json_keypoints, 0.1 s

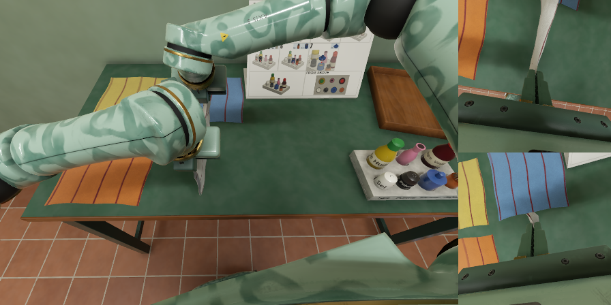R 568 -66 970, 48 -13 -87, -26 -97 0, 2. L 398 -13 969, 40 -12 -91, -27 -96 1, 2. Base. Head -15 56. Camera 149 -18 1326, 54 -14 -83, -26 -97 0
{"right": {"points": [510.0, -51.2, 1074.0, 570.7, -55.9, 970.0, 565.1, -77.0, 970.1]}, "left": {"points": [349.7, 1.0, 1078.4, 394.9, -23.5, 969.4, 400.7, -2.5, 969.3]}, "base": [0.0, 0.0, 0.000], "head": [-0.262, 0.977]}

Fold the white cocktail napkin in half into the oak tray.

{"right": {"points": [528.4, -62.7, 1098.5, 588.4, -71.5, 994.4, 582.3, -90.6, 994.5]}, "left": {"points": [368.8, -3.5, 1101.4, 414.1, -29.6, 992.9, 420.3, -10.3, 992.7]}}
